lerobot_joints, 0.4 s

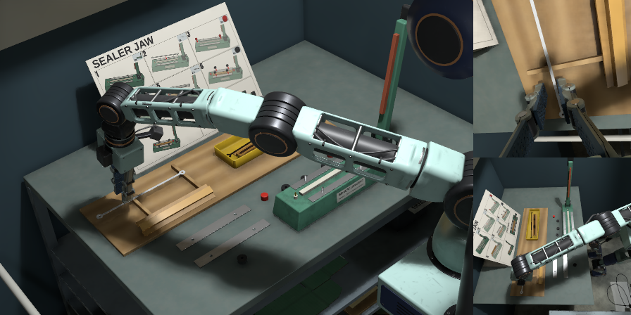R joints -34 72 -19 30 11 67 116, 710 345 65, 25 0 -97, -97 -1 -25, 20. Torso joints 373. Base. Camera -523 875 1151, 65 -45 -61, -61 -79 -8
{"j1.pos": -34.2, "j2.pos": 71.8, "j3.pos": -18.5, "j4.pos": 30.4, "j5.pos": 11.2, "j6.pos": 66.5, "j7.pos": 116.4, "grip.pos": 14, "t1.pos": 372.9, "forward.pos": 0.0, "left.pos": 0.0, "turn_left.pos": 0.0}

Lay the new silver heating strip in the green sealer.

{"j1.pos": -33.9, "j2.pos": 73.3, "j3.pos": -18.4, "j4.pos": 29.5, "j5.pos": 11.4, "j6.pos": 65.8, "j7.pos": 116.6, "grip.pos": 14, "t1.pos": 372.9, "forward.pos": 0.1, "left.pos": 0.0, "turn_left.pos": 0.0}
